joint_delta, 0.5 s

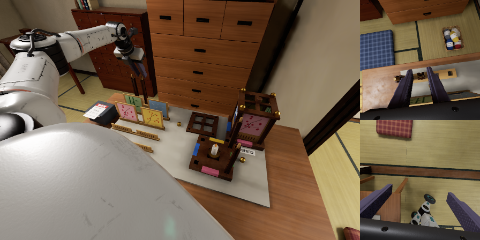R joints 154 58 -137 56 -72 115 -126, 400 -571 501, 0 0 -100, -91 -41 0, 128. L joints 96 78 -101 51 -87 61 2, 491 748 232, 38 21 -90, 48 -88 0, 32. Torso joints 392. Base. Head 46 45. Camera 126 59 624, 49 52 -70, 73 -69 0

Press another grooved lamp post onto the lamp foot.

L407479492469565415480468 B500500500 E499500
